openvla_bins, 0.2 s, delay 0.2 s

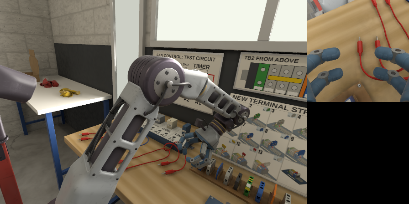R 118 208 585, -74 68 0, -29 -32 90, 50, tips 18 -33 133, 18 32 132, -18 32 132, -18 -32 132. Base. Camera 1246, 5 -95 -32

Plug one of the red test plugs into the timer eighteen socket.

128 128 128 128 128 128 101 128 128 128 128 128 128 128 128 128 128 128 128 128 128 128
